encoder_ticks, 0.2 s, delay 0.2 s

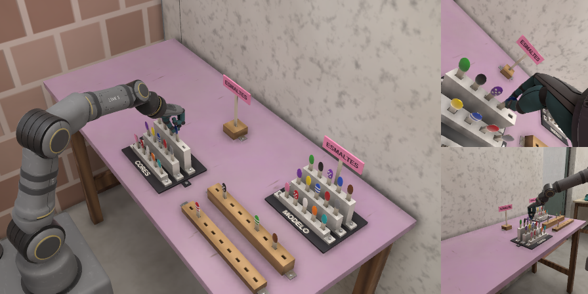R joints -9 13 16 99 -37 35 53, 539 165 137, 7 2 -100, 99 -8 7, 0, tips 13 34 105, 14 47 105, 5 38 54. Torso joints 452. Base. Camera -12 -828 1046, 44 61 -66, 81 -58 0
1941,2195,2228,3179,1628,2450,2650,0,13,34,105,14,47,105,5,38,54,452,0,0,2048

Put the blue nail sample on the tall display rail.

1939,2198,2226,3183,1621,2444,2657,1,15,41,103,15,41,103,5,38,54,452,0,0,2048
